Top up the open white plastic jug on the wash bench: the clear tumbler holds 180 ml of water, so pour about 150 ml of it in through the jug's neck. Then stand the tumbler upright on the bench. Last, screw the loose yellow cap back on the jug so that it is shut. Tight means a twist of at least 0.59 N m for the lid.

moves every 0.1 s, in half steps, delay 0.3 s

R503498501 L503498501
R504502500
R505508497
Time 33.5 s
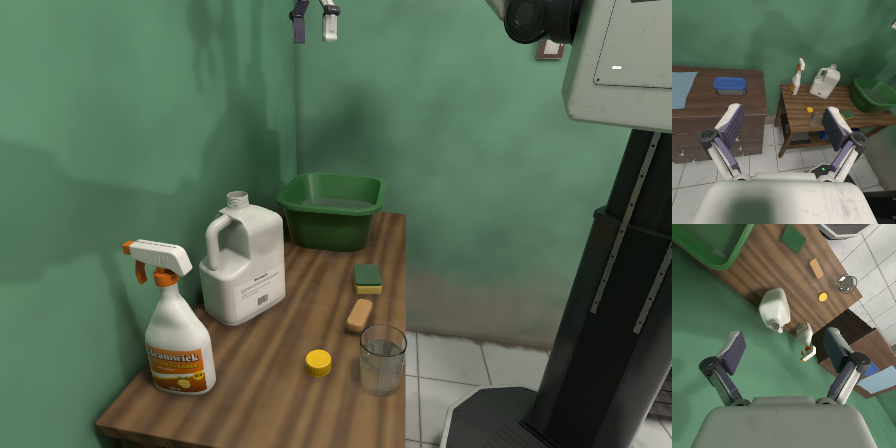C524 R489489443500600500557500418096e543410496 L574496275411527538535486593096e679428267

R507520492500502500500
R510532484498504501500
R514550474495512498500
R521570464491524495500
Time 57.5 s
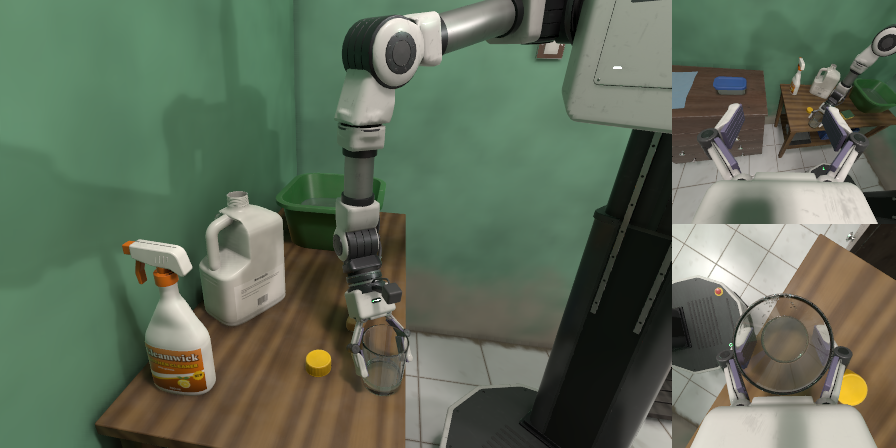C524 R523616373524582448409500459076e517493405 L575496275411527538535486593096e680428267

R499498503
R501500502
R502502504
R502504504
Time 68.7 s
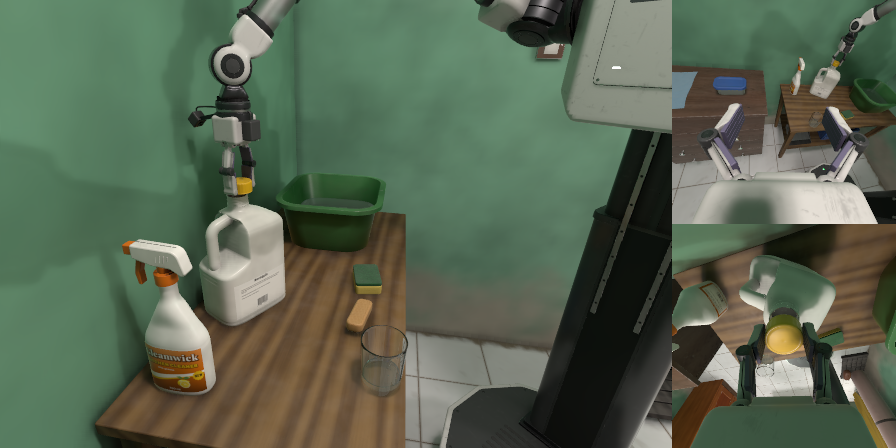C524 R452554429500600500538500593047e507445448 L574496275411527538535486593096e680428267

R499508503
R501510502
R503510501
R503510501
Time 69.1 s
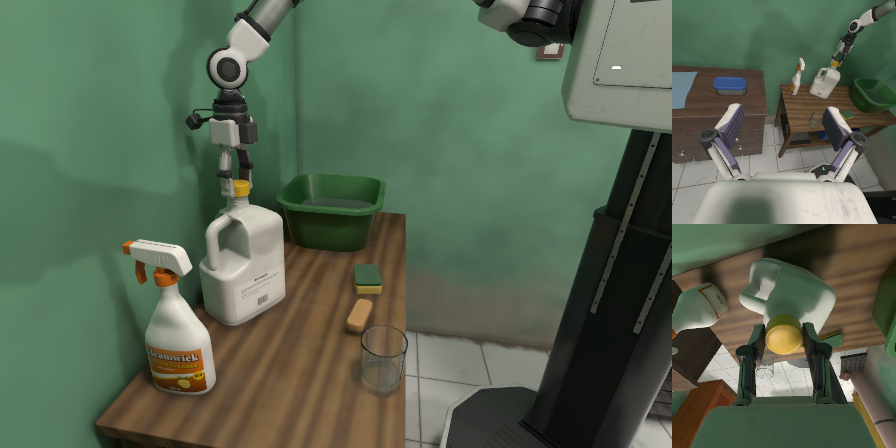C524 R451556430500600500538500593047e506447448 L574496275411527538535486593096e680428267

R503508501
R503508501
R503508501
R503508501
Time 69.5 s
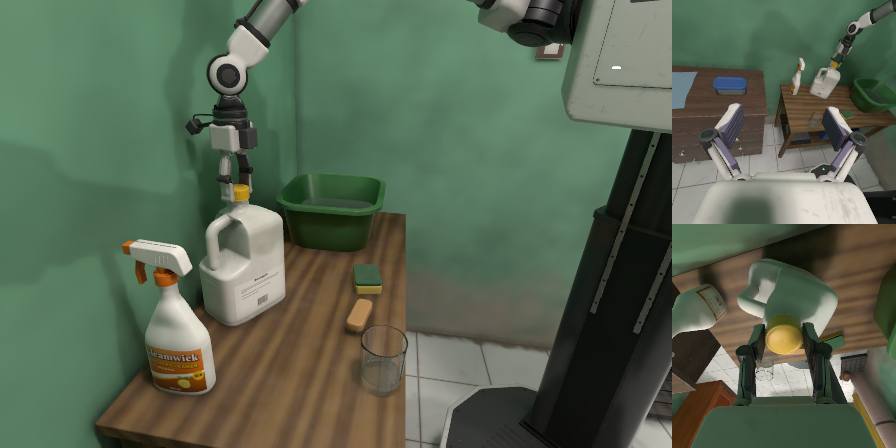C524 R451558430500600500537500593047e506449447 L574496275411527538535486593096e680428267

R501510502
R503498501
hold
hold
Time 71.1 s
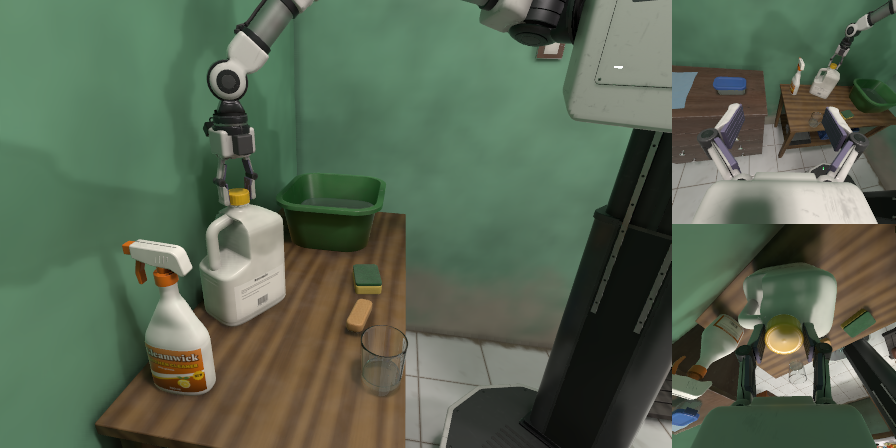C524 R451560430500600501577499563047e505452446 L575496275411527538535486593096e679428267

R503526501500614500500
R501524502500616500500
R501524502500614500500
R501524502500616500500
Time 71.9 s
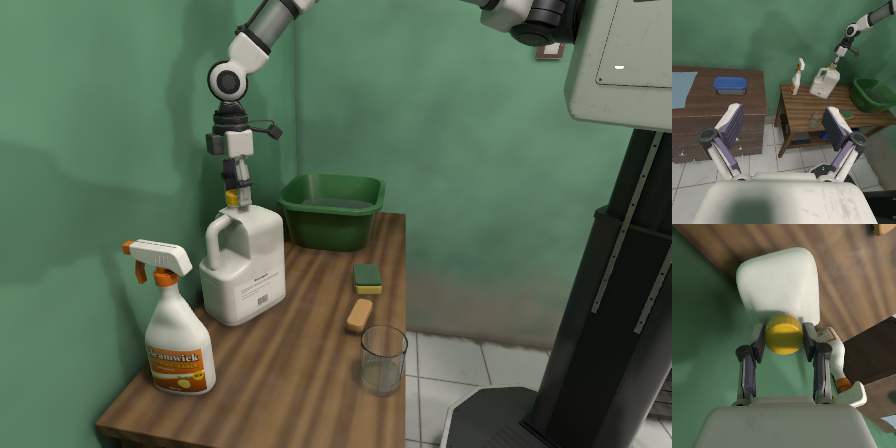C524 R451561430500600500556500417047e505452446 L575496275411527538535486593096e679427267

R501524502500614500500
R501524502500610500500
R501526502499596498500
R501526502499580498500
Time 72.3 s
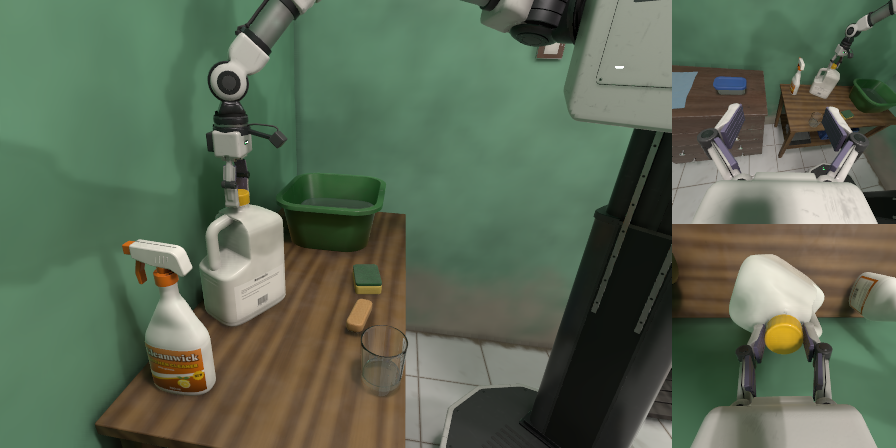C524 R451561430500600500476500403047e505452446 L575496275411527538535486593096e679427267

R501526502500558500500
R501526502500542500500
R501526502497534499500
R501526502497530499500
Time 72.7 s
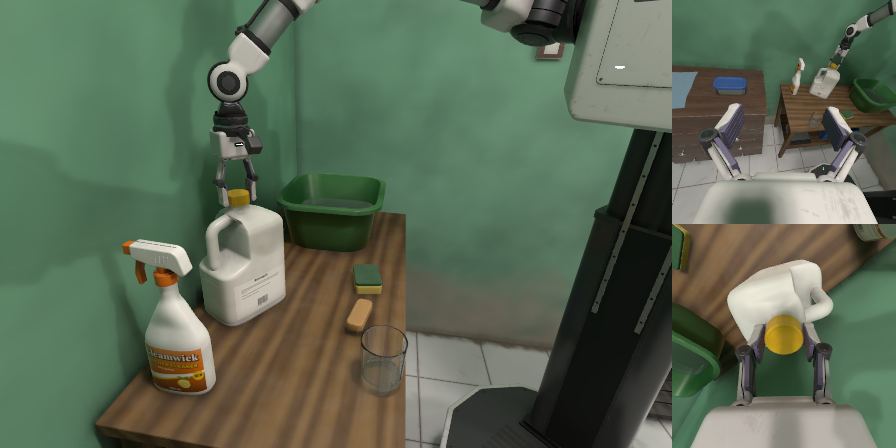C524 R451561430500600501419500441047e505453445 L575496275411527538535486593096e679427267

R502526504500528500500
R501526502500528500500
R501524502500528500500
R503526501500530500500
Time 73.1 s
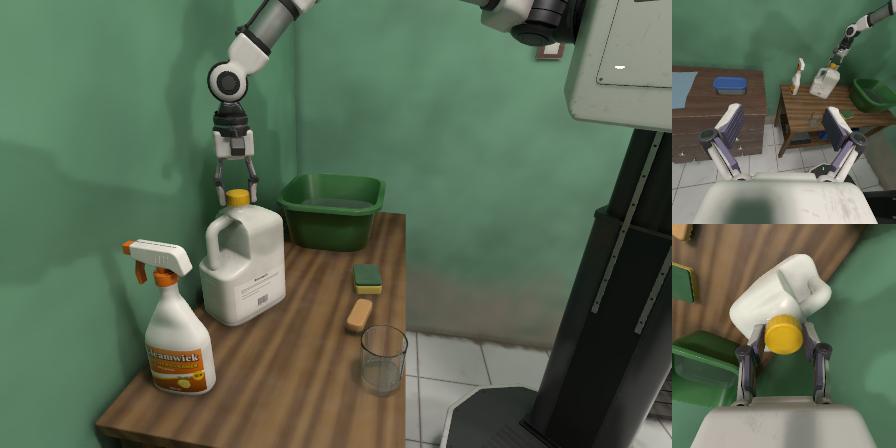C524 R451561430500600500406500465047e505453445 L575496275411527538535486593096e679427267

R502526504498530501500
R502526504498528501500
R502524504500528500500
R501526502500530500500
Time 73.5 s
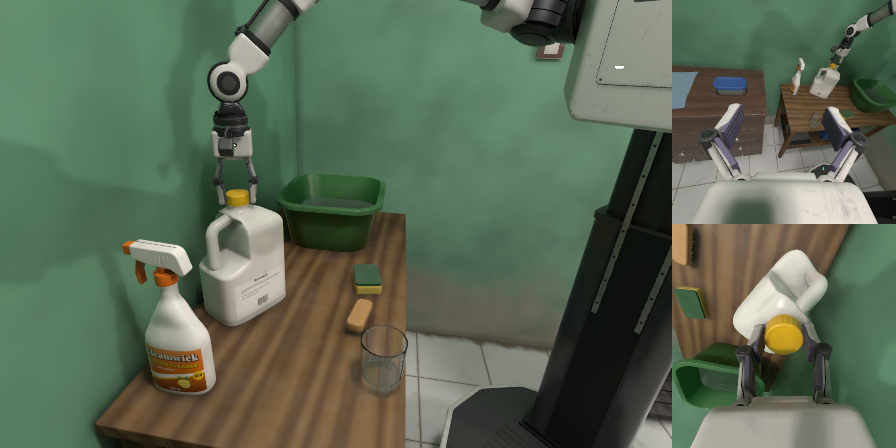C524 R451561430500600501401500485047e505453445 L575496275411527538535486593096e679427267

R501526502500530500500
R503526503500530500500
R502526504499524498500
R502526504498518496500
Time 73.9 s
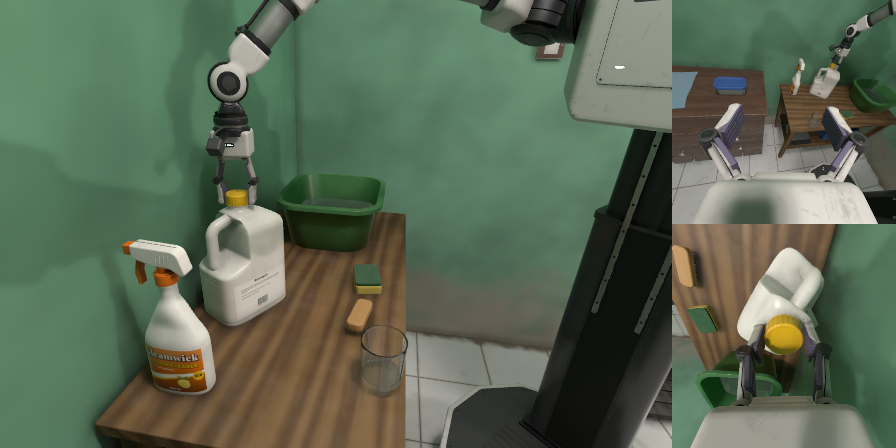C524 R451561430500600500400500505047e505453445 L575496275411527538535486593096e679427267

R502526504499514498500
R503524505500514500500
R503524505500512500500
R503524505499512498500
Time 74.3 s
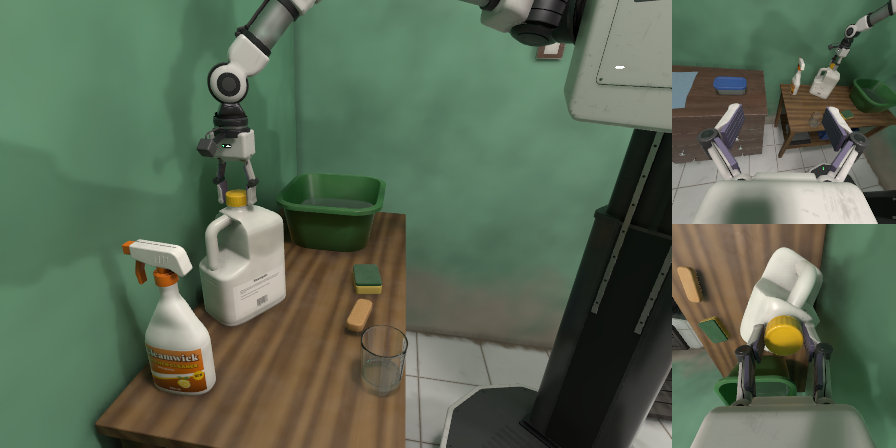C524 R451562430500600501402500520048e505453445 L575496275411527538535486593096e679427267

R503524505499514498500
R503524505499514498500
R503524505499514498500
R503524505499512498500
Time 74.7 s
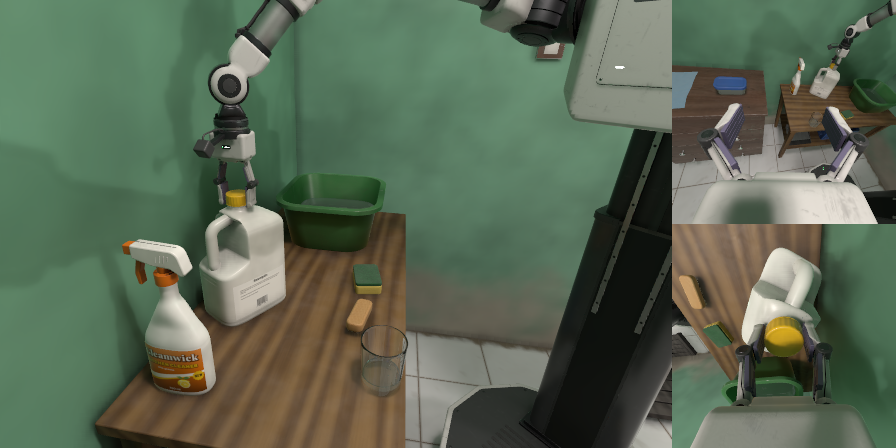C524 R451562430499600501403499526047e505453445 L575496275411527538535486593096e679427267

R503524505499512498500
R503524505499514498500
R503524505500520500500
R503524505500528500500
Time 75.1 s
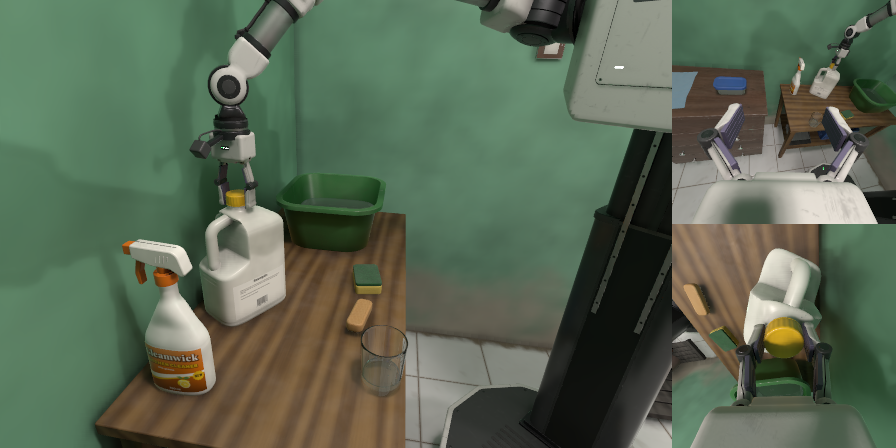C524 R451563430500600500406500533046e505453445 L575496275411527538535486593096e679427267

R503526505499532498500
R503524505499530498500
R503524505500520500500
hold
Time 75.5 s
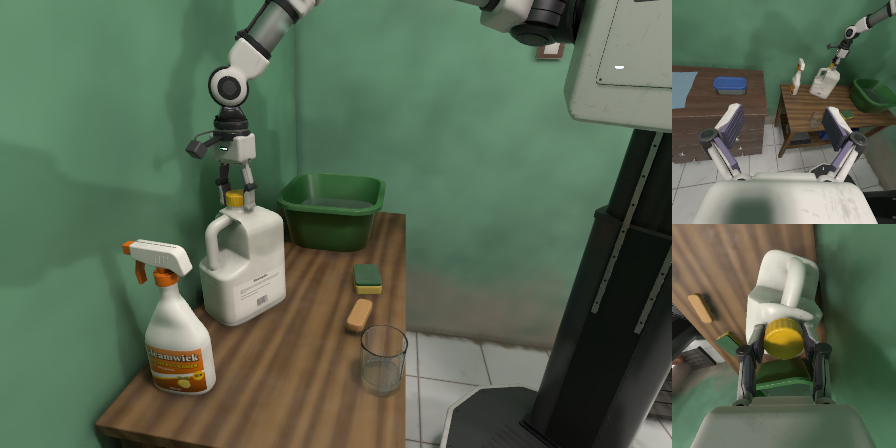C524 R451563430499600500410499544046e505454445 L575496275411527538535486593096e679427267

hold
R503524505499506498500
hold
hold
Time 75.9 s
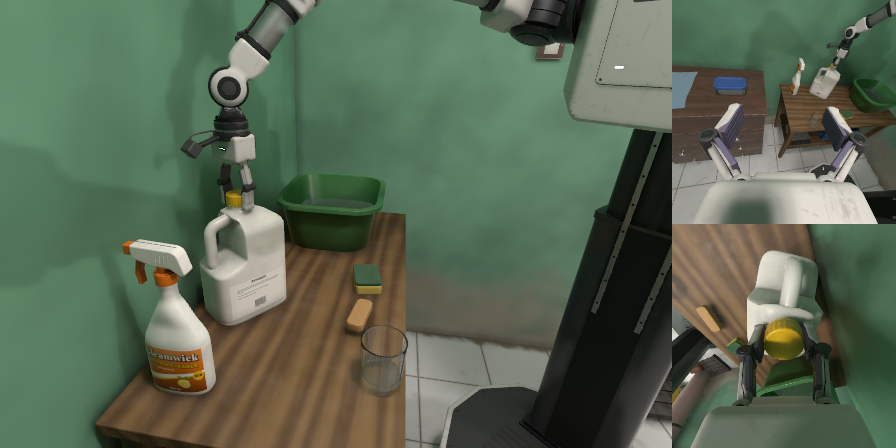C524 R451563430499600500416499554046e505454445 L575496275411527538535486593096e679427267

hold
hold
hold
hold
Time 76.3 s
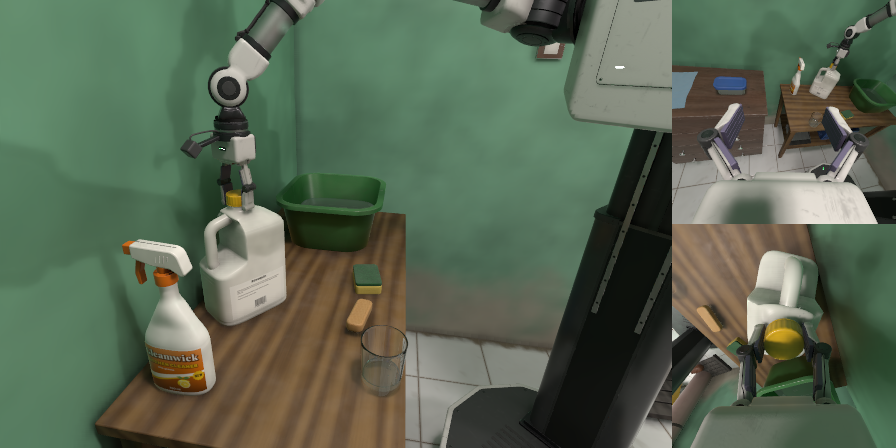C524 R451563430500600500416500555046e505454445 L575496275411527538535486593096e679427267

hold
hold
hold
hold
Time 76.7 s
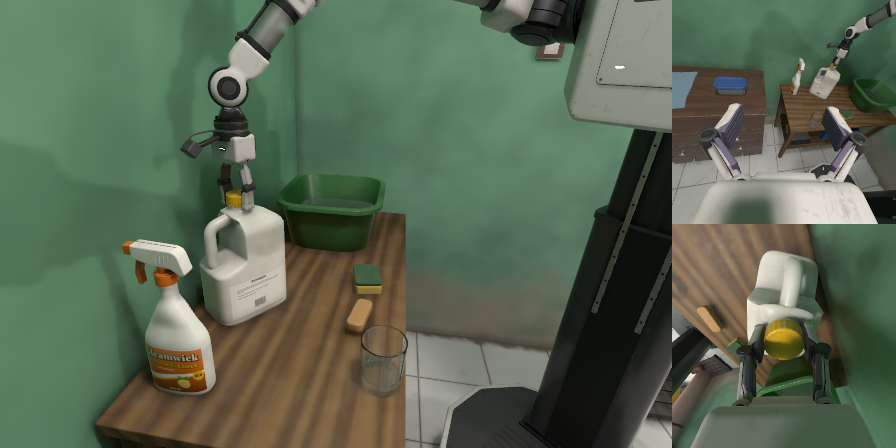C524 R451563430500600500416500555046e505454445 L575496275411527538535486593096e679427267

R497502503500500500512
hold
hold
hold
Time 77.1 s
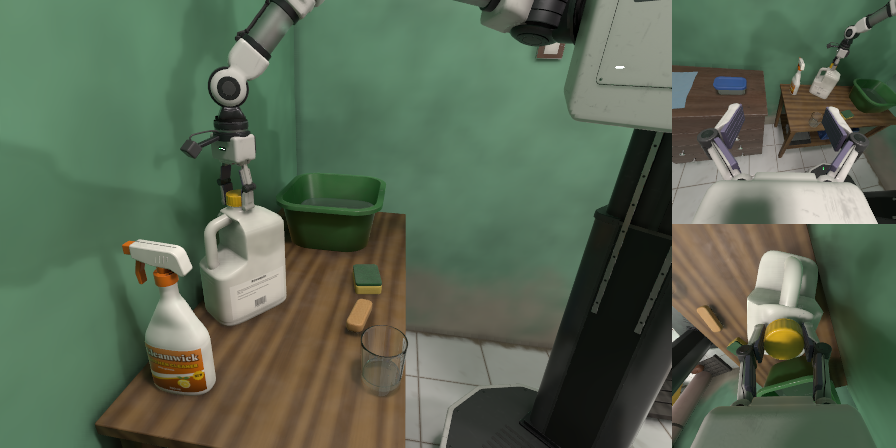C524 R451563430500600500416500555046e505454445 L575496275411527538535486593096e679427267

R507496501500496500500
R510500502500484500500
R508500503500472500500
R503494503500466500500
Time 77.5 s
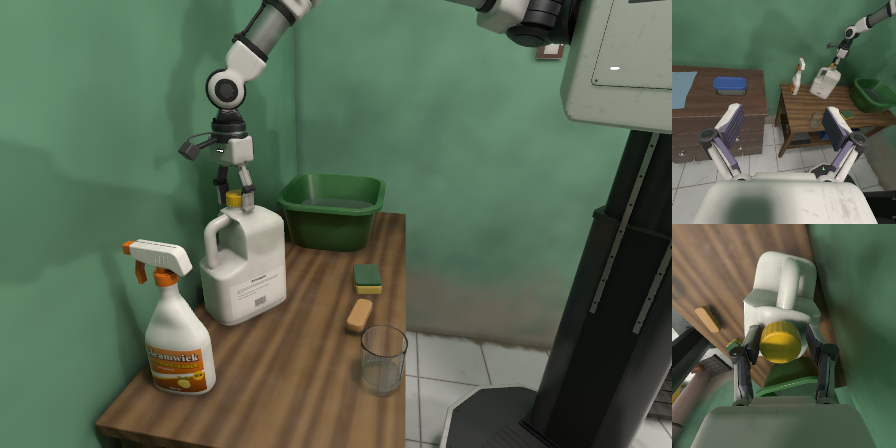C524 R450564430500600500416500555058e505454445 L574496275412527538535486593096e680428267

R501490502500472500500
R501494502500486500500
hold
hold
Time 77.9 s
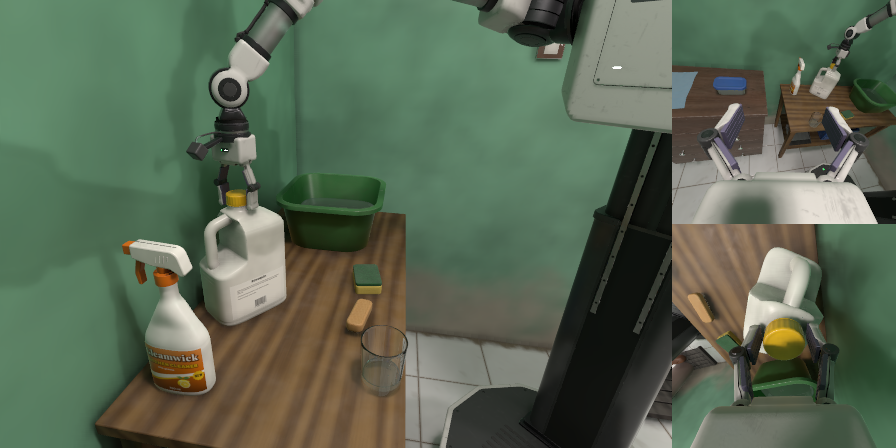C524 R451563430500600500408500539058e505453446 L574496275411527538535486593096e680428267

hold
R503500501500500500460
R503500501500500500460
R503498501500500500460
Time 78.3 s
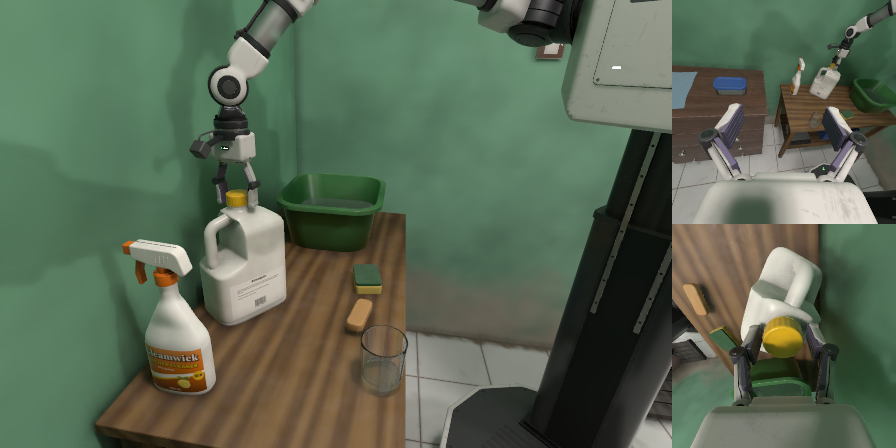C524 R451563430500600500406500533058e505452446 L574496275411527538535486593096e680428267

R503498501500500500460
R501498502500500500490
R501498502500500500490
R501498502500500500490
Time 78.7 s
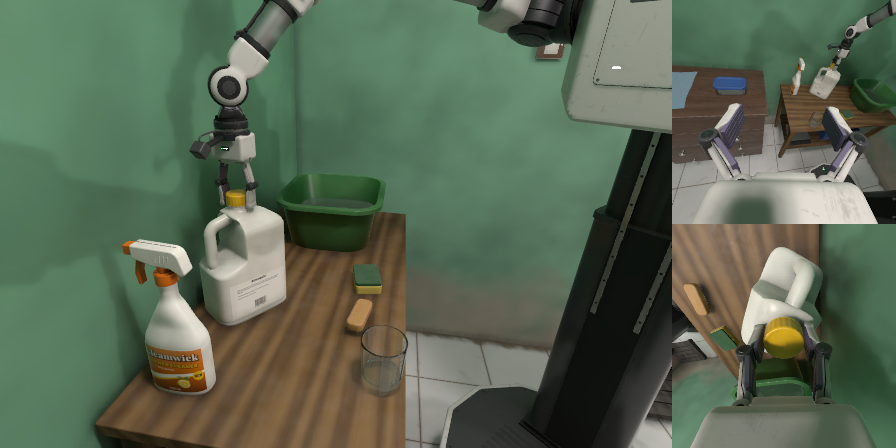C524 R451563430500600500406500533046e505453446 L574496275411527538535486593096e680428267

hold
hold
hold
hold
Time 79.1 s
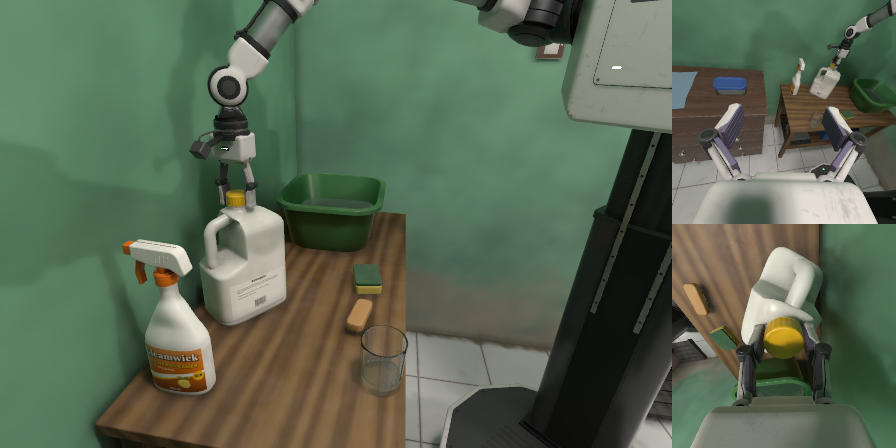C524 R451563430500600500406500533046e505453446 L574496275411527538535486593096e680428267

R503498501500500500510
hold
hold
hold
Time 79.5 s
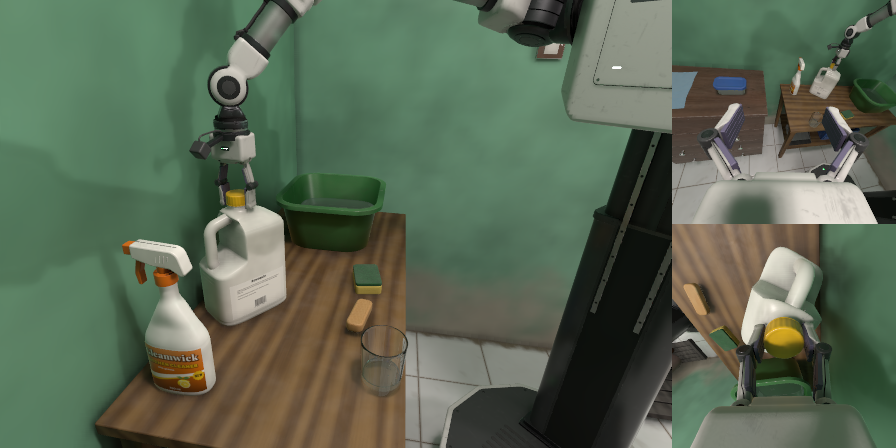C524 R451563430500600500406500533046e505453446 L574496275411527538535486593096e680428267

R503494503
R503484503
R503480501
R501488502
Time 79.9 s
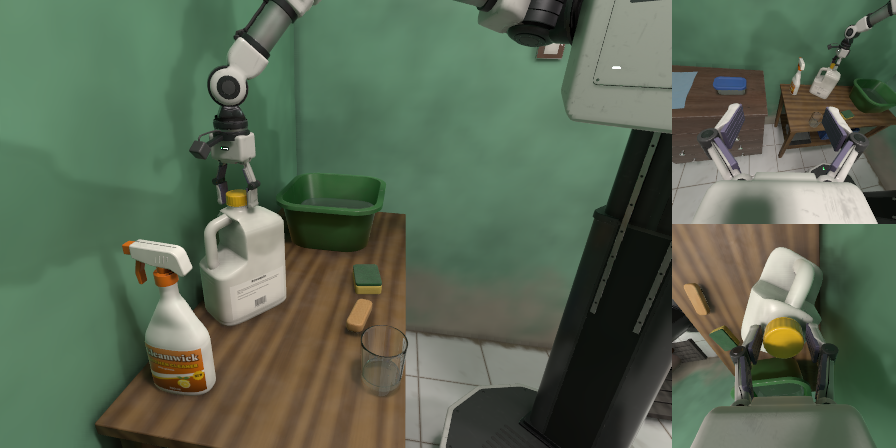C524 R451563430500600500406500533056e505453445 L574496275411527538535486593096e680428267

hold
hold
hold
R503498501500500500460
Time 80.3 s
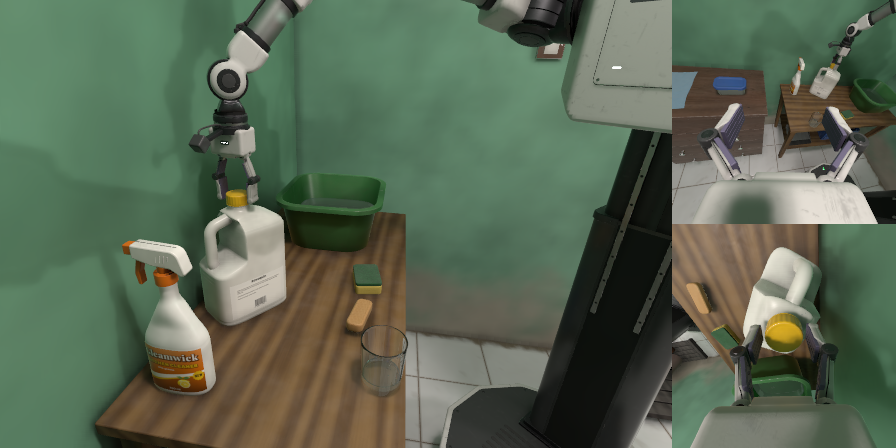C524 R451560430500600500406500533056e505451446 L574496275411527538535486593096e680428267

R503498501500500500460
R503498501500500500460
R503498501498500501460
R501498502498500501490
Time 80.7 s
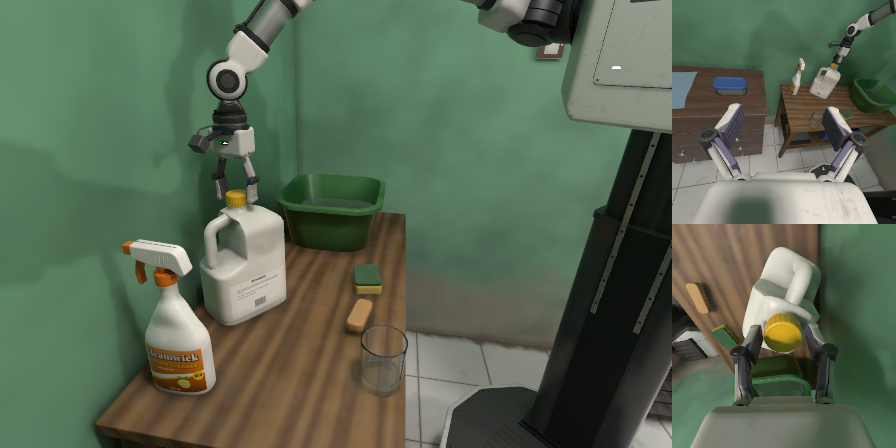C524 R451560430500600500406500533056e505451446 L574496275411527538535486593096e680428267

R501498502500500500490
R501498502500500500490
hold
hold
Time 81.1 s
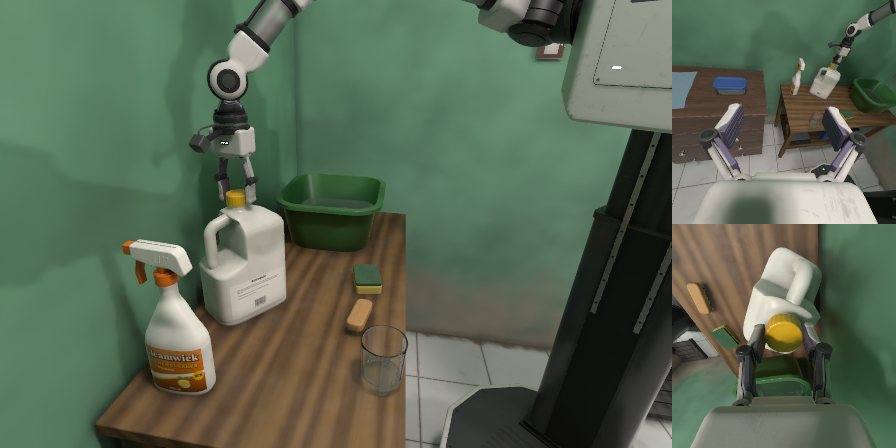C524 R451560430500600500406500533047e505451446 L574496275411527538535486593096e680428267

hold
hold
R503502501
R503508501
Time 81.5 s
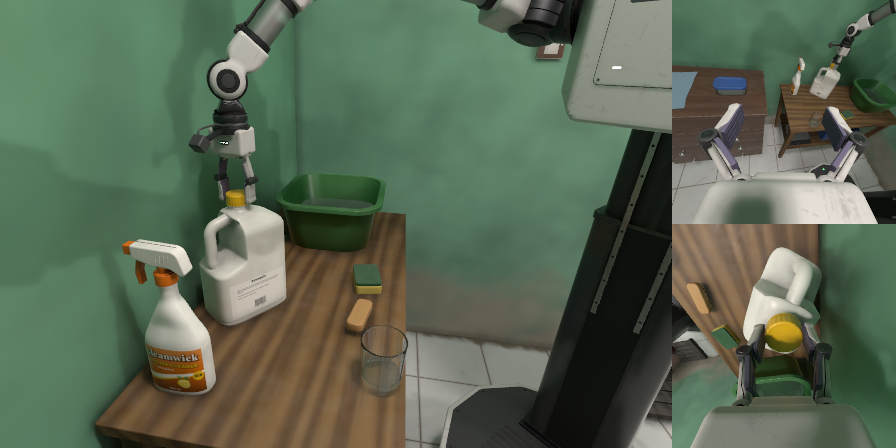C524 R451560430500600500406500533047e505451446 L574496275411527538535486593096e680428267

R501512502
R502516504
R502518504
R502520504
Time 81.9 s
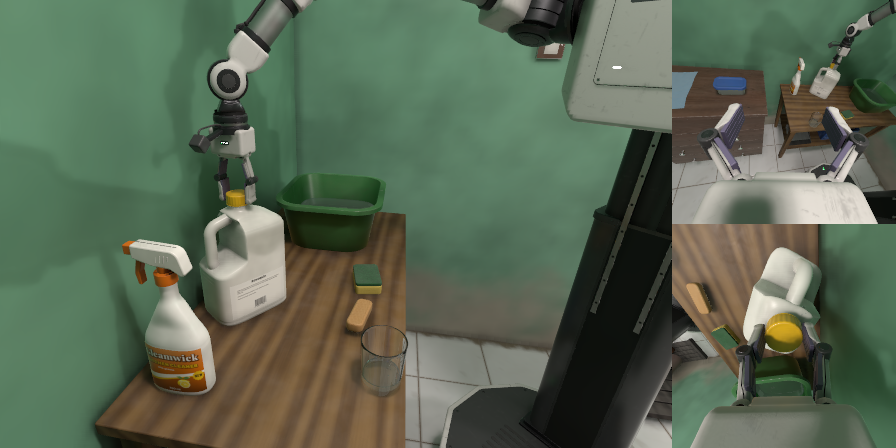C524 R451560430500600500406500533047e505451446 L575496275411527538535486593096e680428267

R502522504500504500500
R502522504500510500500
R502524504499516498500
R502524504499520498500
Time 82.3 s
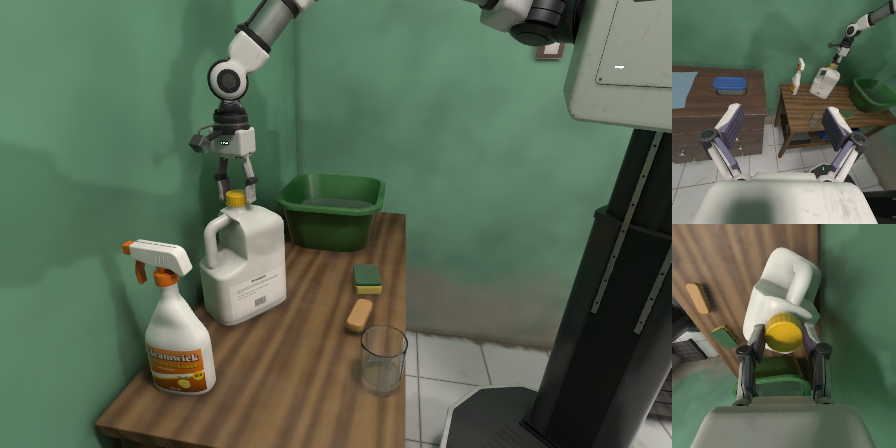C524 R451560430500600500406500533047e505452446 L575496275411527538535486593096e679427267

R502522504499518498500
R502522504500514500500
R502520504500510500500
R502520504499508498500
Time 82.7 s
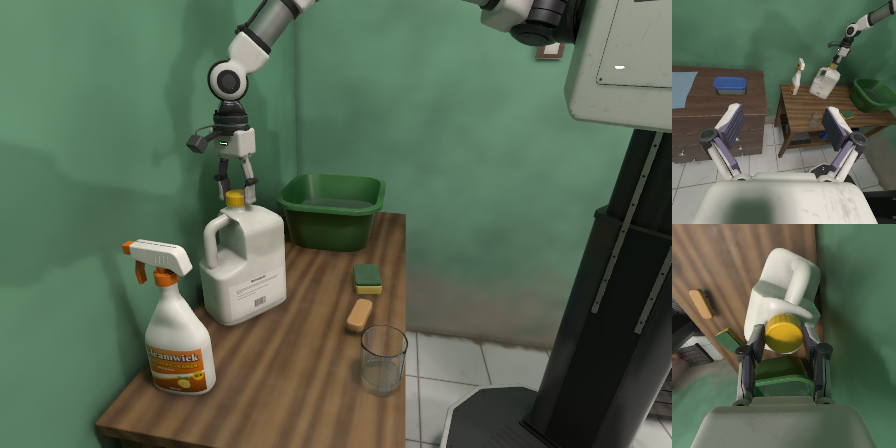C524 R451561430500600500409500540047e505452446 L575496275411527538535486593096e679427267

R502522504499510498500
R502522504500510500500
R502522504500510500500
R503522505499514498500
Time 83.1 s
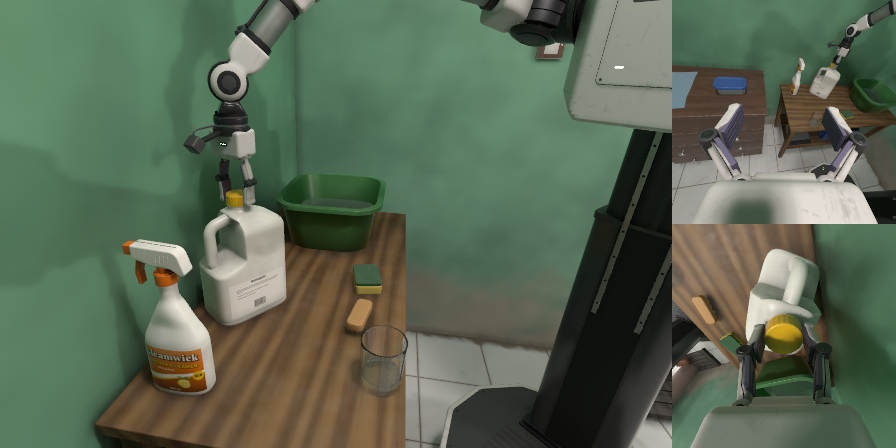C524 R451561430500600500411500546047e505452446 L575496275411527538535486593096e679427267

R503522505499518498500
R503522505499520498500
R504520505499518498500
hold
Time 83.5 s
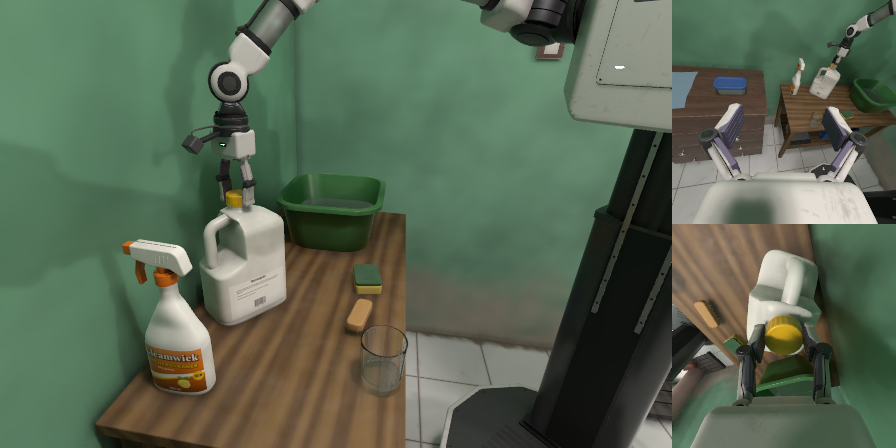C524 R451561430499600500414499551047e505452445 L575496275411527538535486593096e679427267

hold
hold
R503524505
R503526505499506498500
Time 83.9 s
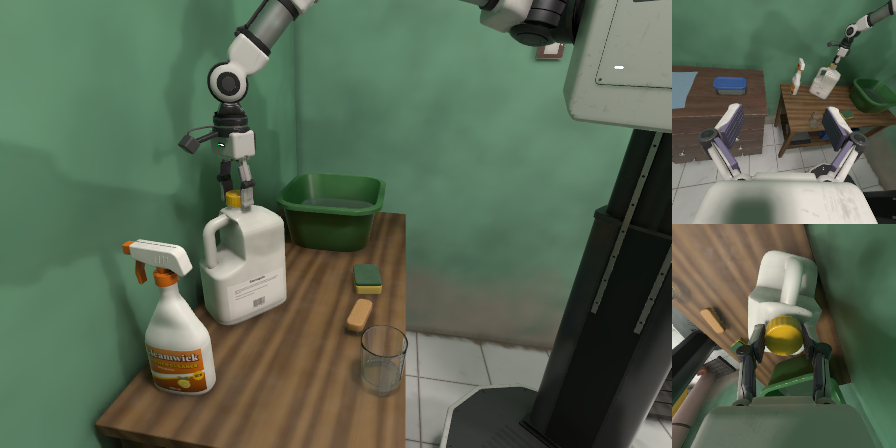C524 R451561430500600500419500558046e505452445 L575496275411527538535486593096e679427267

R503528505499510498500
R503528505499512498500
R503528505499514498500
R497504503500498500500
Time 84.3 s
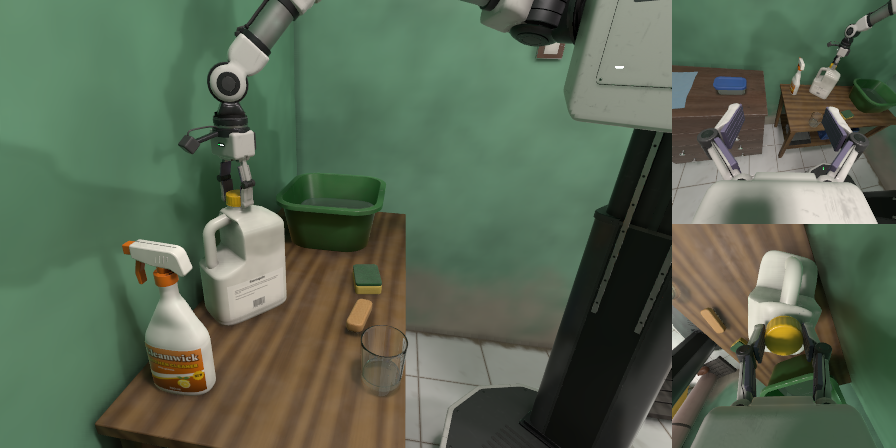C524 R451561430500600500419500558046e505453445 L575496275411527538535486593096e679427267

hold
hold
hold
hold
